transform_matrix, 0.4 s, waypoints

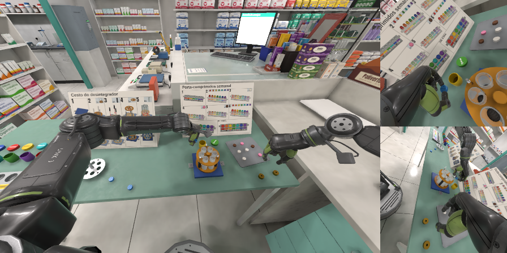R 452 -248 121, 0 0 -100, 17 99 0, 18, tips 15 24 124, 15 70 125, 6 43 74, -10 41 66, -22 39 60. L 551 75 57, 0 0 -100, -97 26 0, 7, tips 18 -31 106, 18 -62 108, 6 -44 65, -10 -43 57, -22 -42 52. Base. Camera 107 15 547, 74 14 -65, 19 -98 0
right matrix: -0.985 0.172 -0.001 0.452 0.172 0.985 0.004 -0.248 0.002 0.004 -1.000 0.121; gripper: 0.018; thumb: 0.015 0.024 0.124; index: 0.015 0.070 0.125; middle: 0.006 0.043 0.074; ring: -0.010 0.041 0.066; little: -0.022 0.039 0.060
left matrix: -0.259 -0.966 0.002 0.551 -0.966 0.259 0.000 0.075 -0.001 -0.002 -1.000 0.057; gripper: 0.007; thumb: 0.018 -0.031 0.106; index: 0.018 -0.062 0.108; middle: 0.006 -0.044 0.065; ring: -0.010 -0.043 0.057; little: -0.022 -0.042 0.052
base: 0.000 0.000 0.000

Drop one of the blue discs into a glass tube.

right matrix: -0.985 0.173 -0.001 0.452 0.173 0.985 0.004 -0.248 0.002 0.004 -1.000 0.121; index: 0.015 0.069 0.125; middle: 0.007 0.043 0.074; ring: -0.010 0.041 0.065; little: -0.021 0.039 0.060
left matrix: -0.252 -0.968 -0.001 0.512 -0.968 0.252 0.001 0.029 -0.001 0.001 -1.000 0.120; gripper: 0.000; thumb: 0.018 -0.033 0.105; index: 0.018 -0.057 0.106
